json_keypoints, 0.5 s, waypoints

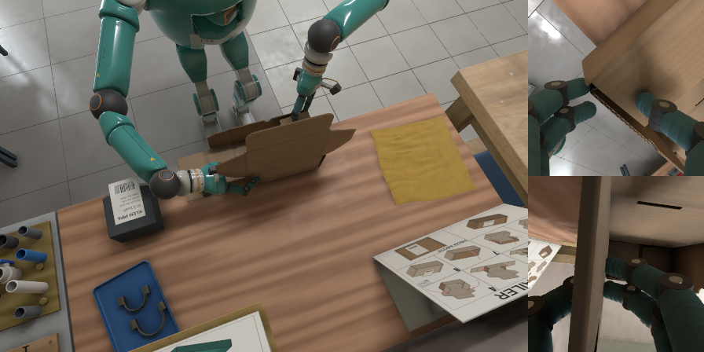R 673 -85 840, 8 92 -38, -99 2 -16, 0, tips 0 -19 143, 12 -3 142, -12 -7 141. L 559 100 867, 18 -23 -96, 65 -70 29, 36, tips 0 26 144, 12 -30 146, -12 -25 145. Base. Camera 975 -185 1646, -33 14 -93, 38 93 1
{"right": {"points": [664.1, -195.4, 885.4, 683.4, -85.0, 841.4, 663.6, -84.7, 838.2], "thumb": [0.0, -19.2, 143.2], "index": [11.5, -3.0, 142.3], "middle": [-11.5, -6.8, 141.4]}, "left": {"points": [537.4, 127.5, 981.8, 577.8, 80.0, 875.5, 541.1, 119.5, 858.9], "thumb": [0.0, 26.0, 143.7], "index": [11.5, -30.0, 146.2], "middle": [-11.5, -25.1, 145.1]}, "base": [0.0, 0.0, 0.000]}

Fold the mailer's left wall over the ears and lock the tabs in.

{"right": {"points": [663.4, -194.8, 869.8, 680.8, -85.2, 823.0, 661.0, -85.1, 820.3], "thumb": [0.0, 5.5, 131.5], "index": [11.5, -14.1, 136.0], "middle": [-11.5, -17.4, 135.2]}, "left": {"points": [550.6, 124.9, 986.7, 584.7, 81.5, 876.4, 562.9, 133.2, 864.3], "thumb": [0.0, 28.5, 144.5], "index": [11.5, -26.8, 146.4], "middle": [-11.5, -25.1, 146.1]}}
